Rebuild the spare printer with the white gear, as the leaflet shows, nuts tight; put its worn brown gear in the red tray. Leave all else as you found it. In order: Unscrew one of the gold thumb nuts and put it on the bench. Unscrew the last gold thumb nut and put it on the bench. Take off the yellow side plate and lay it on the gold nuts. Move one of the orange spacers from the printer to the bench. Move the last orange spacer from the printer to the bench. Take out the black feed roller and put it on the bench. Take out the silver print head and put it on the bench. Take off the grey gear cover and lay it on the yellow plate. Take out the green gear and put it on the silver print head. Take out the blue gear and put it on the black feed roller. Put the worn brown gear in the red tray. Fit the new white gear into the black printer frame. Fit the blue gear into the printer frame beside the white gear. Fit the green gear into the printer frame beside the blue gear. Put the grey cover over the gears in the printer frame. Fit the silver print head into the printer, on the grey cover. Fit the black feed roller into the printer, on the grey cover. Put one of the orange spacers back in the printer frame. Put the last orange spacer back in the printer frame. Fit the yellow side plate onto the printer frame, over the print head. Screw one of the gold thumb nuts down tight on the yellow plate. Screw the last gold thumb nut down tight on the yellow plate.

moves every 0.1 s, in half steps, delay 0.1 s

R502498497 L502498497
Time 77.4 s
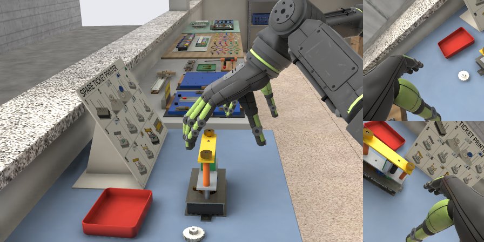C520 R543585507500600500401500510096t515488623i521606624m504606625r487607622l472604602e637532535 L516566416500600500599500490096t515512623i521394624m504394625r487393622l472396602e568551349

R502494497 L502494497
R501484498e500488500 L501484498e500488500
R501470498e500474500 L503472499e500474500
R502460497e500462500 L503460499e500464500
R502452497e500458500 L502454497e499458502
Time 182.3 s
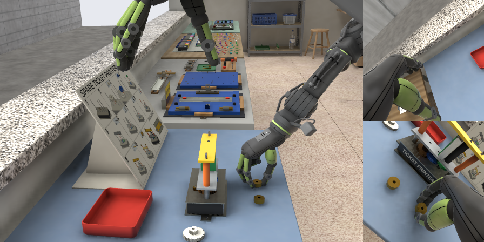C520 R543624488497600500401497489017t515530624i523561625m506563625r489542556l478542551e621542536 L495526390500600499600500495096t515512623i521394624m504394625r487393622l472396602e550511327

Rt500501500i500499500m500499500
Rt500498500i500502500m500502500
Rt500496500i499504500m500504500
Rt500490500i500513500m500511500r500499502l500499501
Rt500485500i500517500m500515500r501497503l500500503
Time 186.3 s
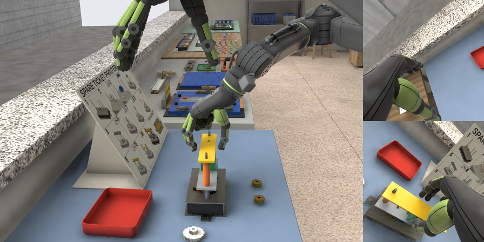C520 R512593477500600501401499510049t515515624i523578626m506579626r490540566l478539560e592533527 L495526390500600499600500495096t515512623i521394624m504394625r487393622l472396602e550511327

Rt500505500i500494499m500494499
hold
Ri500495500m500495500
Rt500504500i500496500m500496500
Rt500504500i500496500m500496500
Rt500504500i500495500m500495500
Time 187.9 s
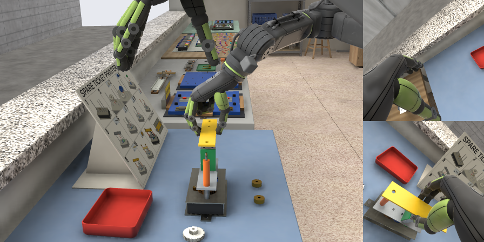C520 R513582477499600501401499510031t515523624i524569625m506569625r490540561l479540555e593530528 L495526390500600500600500495096t515512623i521394624m504394625r487393622l472396602e550511327

R580542504
R587560504499500502500r500501498l500501498
R583568502
R579570501
R566568500500500500500r500501498l500501498
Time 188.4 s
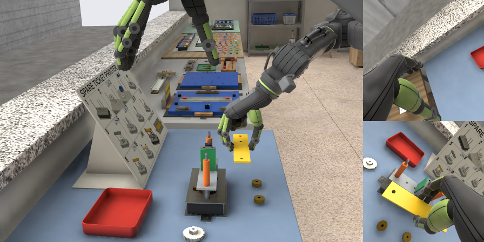C520 R534597478498600500401498510031t515523624i524569625m506569625r490541558l478541552e607537533 L495526391500600499600500495096t515512623i521394624m504394625r487393622l472396602e550511327

R545564499
R526560500
R513554498r499502499e487506499
R504548498e479500496
R501542498e480506495
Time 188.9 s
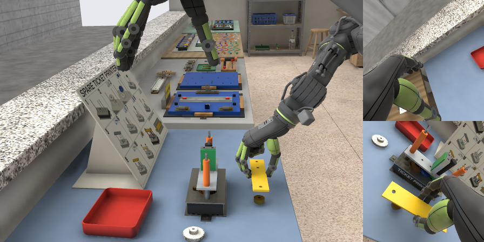C520 R542615479498600500401498510031t515523624i524569625m506569625r490543556l478542551e611542534 L495526390500600499600500495096t515512623i521394624m504394625r487393622l472396602e550511327

R503532499
hold
hold
R501496498
hold
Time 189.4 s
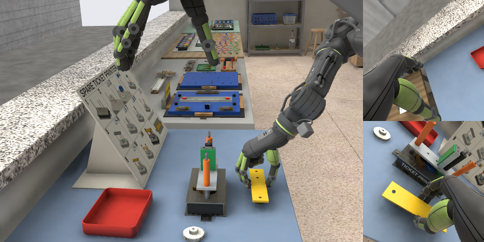C520 R542620479498600500401498510031t515523624i524569625m506569625r490543556l478542551e610543534 L495526390500600499600500495096t515512623i521394624m504394625r487393622l472396602e550511327

hold
R501508498
R500518500501502498500
hold
R502502497
R504498498
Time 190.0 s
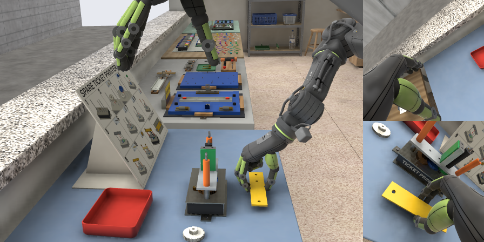C520 R542622479499600501401499511031t515523624i524569625m506569625r490543556l478542551e608543534 L495526390500600499600500495096t515512623i521394624m504394625r487393622l472396602e550511327

hold
Rt501513497i499493498m500494498
Rt500504499i500498499m500498499
Rt500499500i500501500m500501500
Rt500497500i500503500m500503500
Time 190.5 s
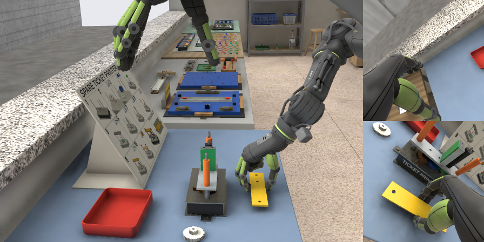C520 R542622479499600501401499511032t515522624i524569625m506569625r490543556l478542551e608543534 L495526390500600499600500495096t515512623i521394624m504394625r487393622l472396602e550511327

Rt500495500i500505500m500505500
Rt500493500i500508500m500508500r500498504l500499504
R501498498t500495500l500499503
Rr500498507l501498506
R501494498r500500504l500500503
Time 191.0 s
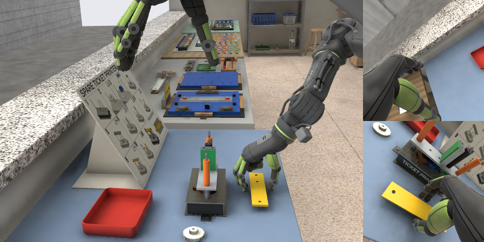C520 R542622479499600501401499511047t515515624i524577625m506577625r490541559l478541553e608543534 L495526390500600499600500495096t515512623i521394624m504394625r487393622l472396602e550511327

R501476498r500500503l500501503
R501456498r500500502l500500502
R497436493r500500502
R487422490r500500502
R469422478r500500502l501500501
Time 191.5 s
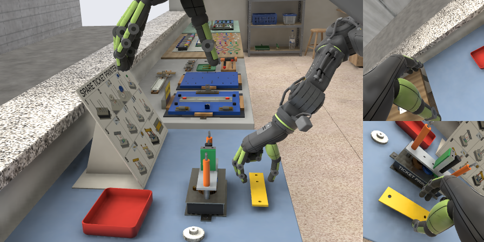C520 R541612478499600501401499511049t515515624i524578625m506579625r490541564l478540558e611541534 L495526391500600499600500495096t515512623i521394624m504394625r487393622l472396602e550511327

R450428467l501500501e445466487
R437432461r500499501
R429434459l500499501
R432438458
R435438458
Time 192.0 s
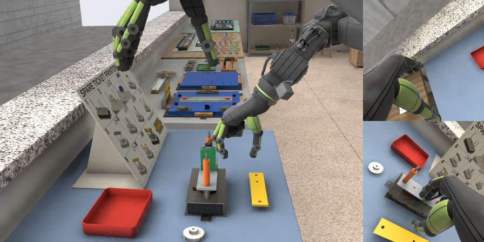C520 R525593469499600501401499511049t515515624i524578625m506579625r490540566l478539559e593532528 L494526390500600499600500495096t515512623i521394624m504394625r487393622l472396602e550511327

R435446458l501500500
R437460461e442472460
R460498473500498500500e461488472
R484532488
R498542496
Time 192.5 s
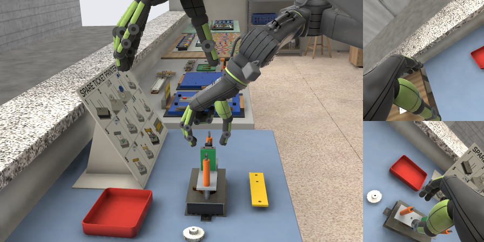C520 R511584460500600501401500510049t515515624i524578625m506579625r490540566l479539559e581527520 L495526390500600499600500495096t515512623i521394624m504394625r487393622l472396602e550511327

R503536499
R503520499
hold
hold
hold
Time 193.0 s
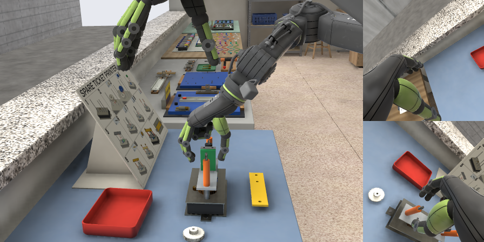C520 R510592460500600500401500510049t515515624i524578625m506579625r490540566l479539559e579530520 L495526390500600499600500495096t515512623i521394624m504394625r487393622l472396602e550511327

R503510499t500506500i500494500m500494500
R503524499t500502500i500499500m500499500
R503526499t501507500i500497500m500497500r500500499l500500499
R501518498t500504500i500496500m500495500r500501500l500500501
R502508497m500495500l500500501
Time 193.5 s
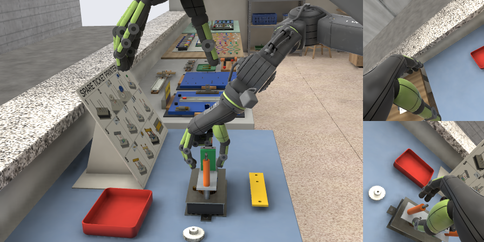C520 R510597460500600500401500510041t515519624i524575625m506576625r490540566l479539559e579532519 L495526390500600499600500495096t515512623i521394624m504394625r487393622l472396602e550511327

Rt500503500i500496500m500495500r500500501l500500501
Rt500503500i500496500m500496500
Rt500503500
Ri500499500m500499500
Rt500503500i500496500m500496500
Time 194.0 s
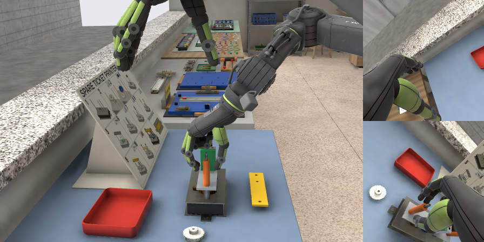C520 R510598460500600500401500510029t515524624i524569625m506568625r490540566l478539560e579533519 L495526390500600499600500495096t515512623i521394624m504394625r487393622l472396602e550511327

Rt500504500i500496500m500495500
Rt500504500i500496500
Rt500504500i500496500m500495500
Rt500504500i500496500m500495500
Rt500504500i500496500m500495500
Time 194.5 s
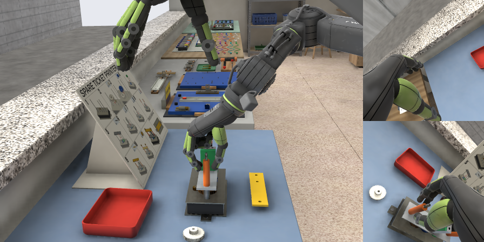C520 R510598460500600500401500510019t515529624i524563625m506562625r490540566l478539560e579533519 L495526390500600499600500495096t515512623i521394624m504394625r487393622l472396602e550511327

Rt500504500i500496500m500495500
Rt500504500i500496500m500495500
Rt499504500i500495500m500495500
Rt499499500i500495500m500500499
Ri500497500m500501500
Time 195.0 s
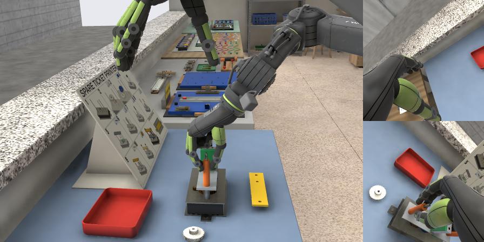C520 R510598460500600500401499510009t515533625i524558626m506556626r490540566l478539560e579533519 L495526390500600499600500495096t515512623i521394624m504394625r487393622l472396602e550511327

Rt500506498i499499499m500497499r500500499l501500499
Rt502512497i499498498m500494498r500500497l501500497
Rt502509498i499499499m500496499
R503494499t501508498i499497499r500500497
R503478499i499496499m499496498r500500497l501500497
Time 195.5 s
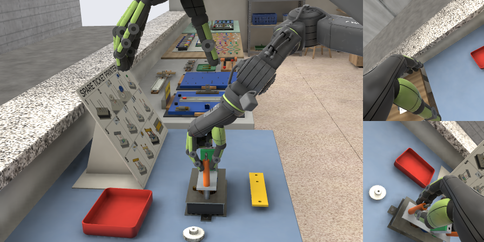C520 R510598460500600500401500510007t516535624i524558625m507555625r490540563l479539557e579533519 L495526390500600499600500495096t515512623i521394624m504394625r487393622l472396602e550511327

R501458498t499507498e504476500
R502444497r500500497
R502438497r500500497l500500498
R501438498
R501438498
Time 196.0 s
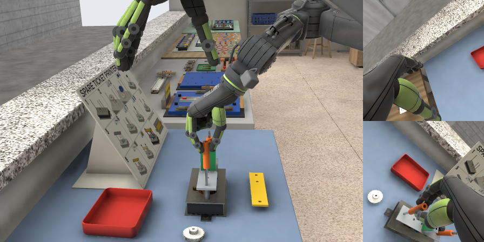C520 R510584460499600500401499510007t516535624i524557625m506555625r490540559l479539554e581526520 L495526390500600499600500495096t515512623i521394624m504394625r487393622l472396602e550511327

R505438496r500501498l500501498
R508446491
R524494477
R538546465502500501500e486508492
R544578459t499507498r500502499l500501499e478520489
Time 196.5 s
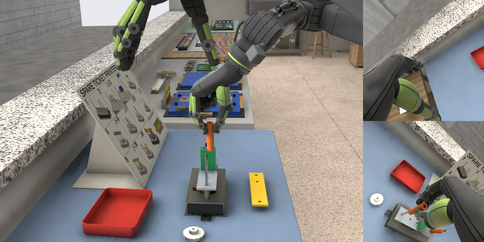C520 R515579456499600501401499510007t516535624i524557625m506555625r490541557l479540552e580524519 L495526390500600499600500495096t515512623i521394624m504394625r487393622l472396602e550511327

R544586459499500502500e473530486
R541586460499500502500
R539584463501500503500
R532576470
R523566481e478538482
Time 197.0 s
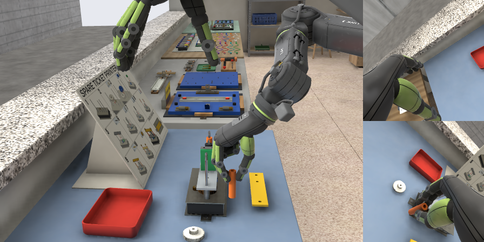C520 R525603446497600501401497510006t516535624i523557625m506555625r490542557l478541551e573534514 L495526390500600500600500495096t515512623i521394624m504394625r487393622l472396602e550511327

R513556489e483528485
R506540494
R503520499
R503506499
hold
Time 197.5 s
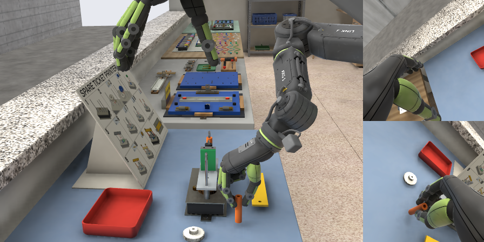C520 R526612445497600501401497511006t515535624i524557625m506555625r490542557l478541551e570539513 L495526390500600500600500495096t515512623i521394624m504394625r487393622l472396602e550511327

hold
R502504501497500501500
R502512501494500501500
R502512501
R501508498
hold
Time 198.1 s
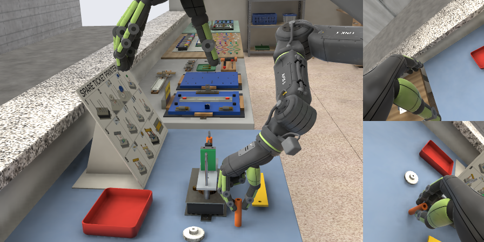C520 R526615445497600499401497511006t515535624i524557625m506555625r490542557l478541551e571541513 L495526390500600500600500495096t515512623i521394624m504394625r487393622l472396602e550511327

R503500499t498507498
hold
hold
hold
hold
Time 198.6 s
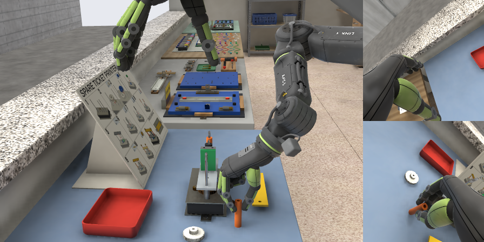C520 R526615445497600499401497511006t515535624i523557625m506555625r490542557l478541551e571541513 L495526390500600500600500495096t515512623i521394624m504394625r487393622l472396602e550511327

Rt500503499i500498499m500498499
Rt501500500i500501500m500499500
Rt500498500i500502500m500502500
Rt500496500i500505500m500505500
Rt499491500i500510500m500513500r500499502l500499501
Rt500492500m500512500r500499504l501497503
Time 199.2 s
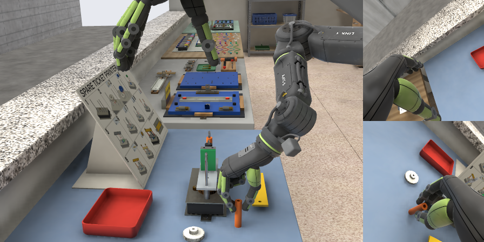C520 R526615445497600499401497511013t515532624i524560625m506558625r490542557l478541551e571541513 L495526390500600500600500495096t515512623i521394624m504394625r487393622l472396602e550511327

Rt500496500m500508500l501498505
Rr500499506
R501486498
R501466498r500499505l500501503
R501442498r500500502
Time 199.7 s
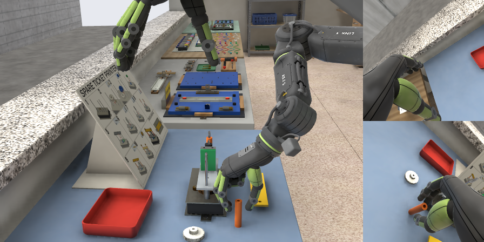C520 R526614445497600499401497511027t515526624i524568625m506568625r491540563l479539556e571541514 L495526390500600500600500495096t515512623i521394624m504394625r487393622l472396602e550511327

R501424498r499500502l500500503e509454505
R499418509
R496420526
R490434550
R481452577501500498500
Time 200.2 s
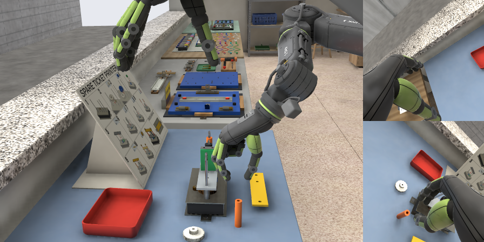C520 R526595448497600499401497511027t515526624i524568625m506568625r490540566l479539559e576531517 L495526390500600500600500495096t515512623i521394624m504394625r487393622l472396602e550511327

R476466593
R476470596e569500537
R476472596501500498500e563502531
R476472596e554504523
R477476591503500499500
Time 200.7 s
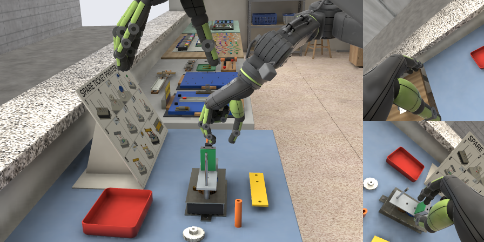C520 R519586472498600499401499511027t515526624i524568625m506568625r490540566l479539559e595530529 L495526391500600499600500495096t515512623i521394624m504394625r487393622l472396602e550511327

R479484588
R483502569
R492528540
R498542515503500499500
R502542501
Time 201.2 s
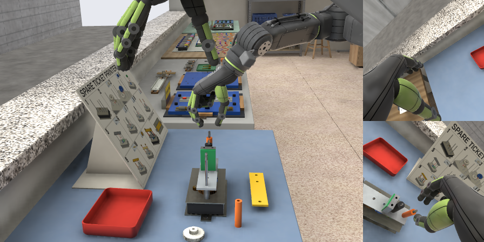C520 R514585493499600500401499510027t515526624i524568625m506568625r490540566l479539559e604533532 L495526391500600499600500495096t515512623i521394624m504394625r487393622l472396602e550511327

R502528497
R502510497
hold
hold
hold
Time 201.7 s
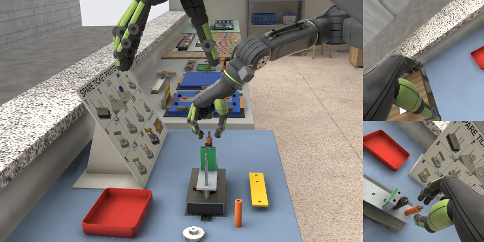C520 R514592494499600501401499510027t515526624i524568625m506568625r490540566l479539559e603534532 L495526390500600499600500495096t515512623i521394624m504394625r487393622l472396602e550511327

R502510497
R502524497
R501524498
R503518499
R504508498
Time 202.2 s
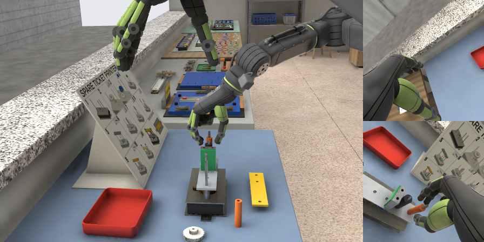C520 R514597494500600501401499511027t515526624i524568625m506568625r490540566l479539559e603535532 L495526390500600499600500495096t515512623i521394624m504394625r487393622l472396602e550511327

hold
hold
hold
R501498498t500505500i500496500m501496500
hold
Ri500496500m500496500
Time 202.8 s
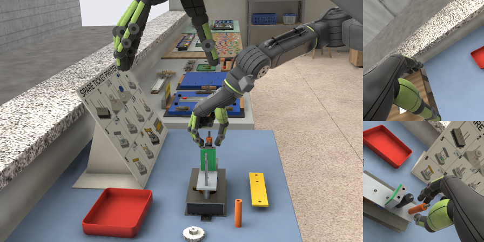C520 R514598494499600501401499511021t515529624i524565625m506566625r490540566l479539559e603536532 L495526390500600499600500495096t515512623i521394624m504394625r487393622l472396602e550511327

Rt500504500i500496500m500495500
Rt500503500i500496500
Rt500504500i500495500m500495500
Rt500504500i500495500m500495500
Rt500504500i500495500m500495500
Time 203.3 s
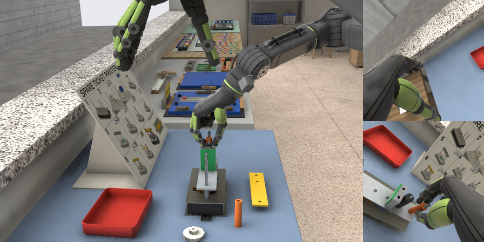C520 R514598494499600501401499511011t515533624i524560625m506560625r490540566l479539559e603536532 L495526390500600499600500495096t515512623i521394624m504394625r487393622l472396602e550511327

Rt500499500i500495500m500495500
Rt500503499i500499499m500499499
Rt501508498i499498499m500498499r500500498l500500499
Rt502514496i499497498m500498498r500500497l501500497
R502486497i499495498m499496498
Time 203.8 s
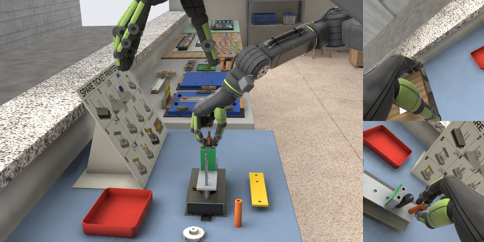C520 R514598494499600501401499511008t515535624i524558625m507557625r490540565l478539558e602536532 L495526390500600499600500495096t515512623i521394624m504394625r487393622l472396602e550511327

R502466497t501513496i499494498m499495498r500500497l501501497
R501448498t501512496r500500497l501501498
R501440498l500500498e501482498
R501436498i498493498r500500497l500500498e499480497
R499434497e501480498
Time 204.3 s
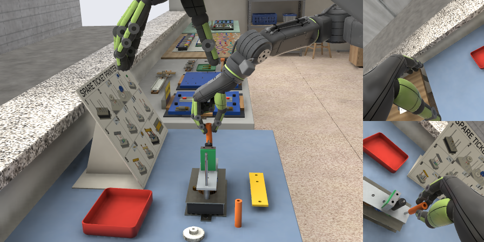C520 R514587494499600501401499511006t514536624i524558625m506556625r490540561l479540555e604534532 L495526391500600499600500495096t515512623i521394624m504394625r487393622l472396602e550511327

R502442504t502510497r500501497l500501498
R507452519
R512484538
R518530555499500502500r500501498l500501498
R522564567
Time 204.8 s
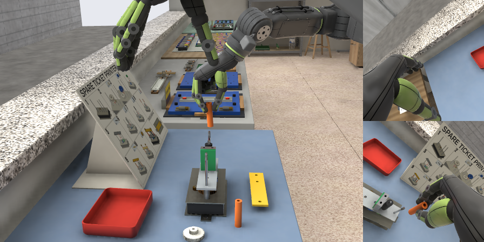C520 R516577499499600501401499510006t514536624i524558626m506556625r490541558l478541553e607532533 L495526390500600500600500495096t515512623i521394624m504394625r487393622l472396602e550511327

R523574570
R521574569
R521572569501500503500i498492497r500502499
R521570562
R518568551
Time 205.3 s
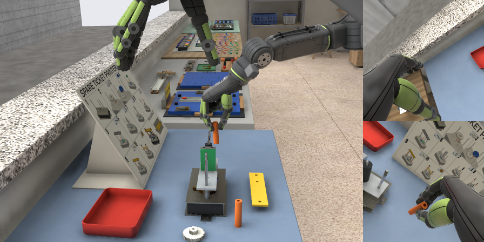C520 R521598519498600500401498510006t514536624i524558626m506556625r490542556l478542551e619539535 L495526390500600499600500495096t515512623i521394624m504394625r487393622l472396602e550511327

R512560533
R507550516
R502532504502500501500
R501512498
hold
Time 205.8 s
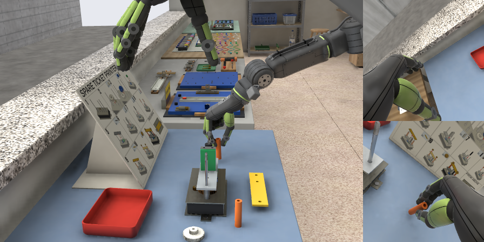C520 R522612526498600500401498510006t514536624i523558626m506556625r490543556l478542551e620541536 L495526390500600499600500495096t515512623i521394624m504394625r487393622l472396602e550511327

hold
hold
hold
R504504498498500503500
R506512499496500507500
R507512500
